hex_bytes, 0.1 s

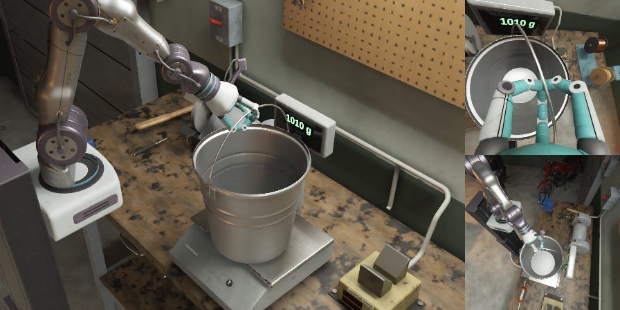R 35 741 1087, 70 71 12, 15 3 -99, 0, tips 0 -4 111, 4 2 111, -5 3 111. Camera 1209, -1 61 79, 100 1 0

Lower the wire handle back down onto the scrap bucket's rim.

800800800800800800FFF8007F3802800800800800800800
